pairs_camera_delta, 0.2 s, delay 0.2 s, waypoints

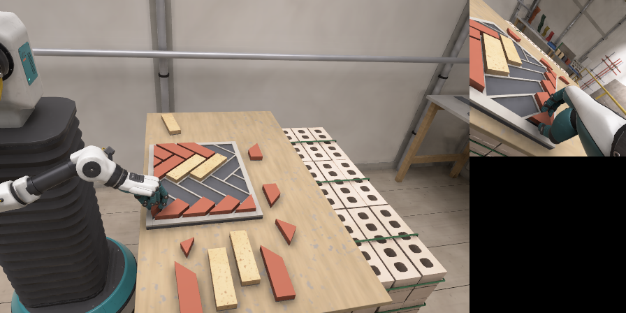R -241 145 937, 18 80 57, 97 -25 4, 18, tips 15 27 124, 24 61 126, 7 60 126, -10 43 55, -22 42 51. Base. Camera 1616, 8 -82 -57

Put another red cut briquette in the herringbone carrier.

position x=+0 y=+3 z=+2 rotation rx=+0.2 ry=+0.0 rz=+0.0 grip=-15 thumb thumb_x=+3 thumb_y=+22 thumb_z=-6 index index_x=-3 index_y=-13 index_z=-5 middle middle_x=-1 middle_y=-11 middle_z=-5 ring ring_x=+0 ring_y=+0 ring_z=+0 little little_x=+1 little_y=-1 little_z=+1 | base forward=+0 left=+0 turn_left=+0.0
